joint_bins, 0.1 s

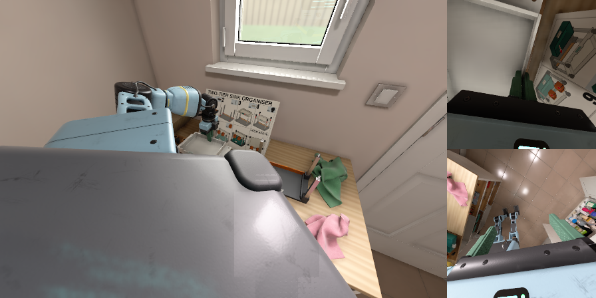R joints 150 58 -88 112 -55 113 -118, 351 -288 457, 0 0 -100, 0 -100 0, 110. L joints 110 106 -110 83 -88 70 -68, 240 721 77, 0 1 -100, 71 70 1, 4. Torso joints 459. Base. Head 72 42. Camera 107 80 583, 23 71 -67, 95 -31 0

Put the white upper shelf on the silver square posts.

128 128 128 128 128 128 128 255 127 130 144 133 126 143 131 0 128 128 128 128 128 128
